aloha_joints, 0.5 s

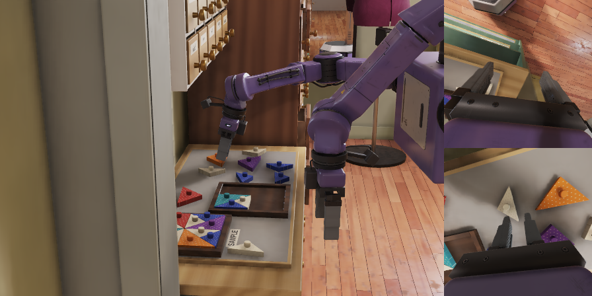R joints 84 56 92 93 -78 -94 -101, 589 -309 70, 25 -8 -97, -21 -98 2, 28. L joints 168 17 -6 129 -13 -46 21, 390 310 125, 0 0 -100, 0 100 0, 94. Torso joints 709. Base. Camera 612 1492 666, -1 -95 -31, -100 2 -2
[2.932, 0.303, -0.111, 2.244, -0.220, -0.805, 0.372, 1.00, 1.458, 0.984, 1.610, 1.631, -1.359, -1.639, -1.771, 0.29, 0.709, 0.000, 0.000, 0.000]

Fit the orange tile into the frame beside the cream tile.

[2.930, 0.302, -0.111, 2.245, -0.222, -0.801, 0.371, 1.00, 1.430, 1.040, 1.656, 1.351, -1.232, -1.616, -2.243, 0.29, 0.710, 0.000, 0.000, 0.000]
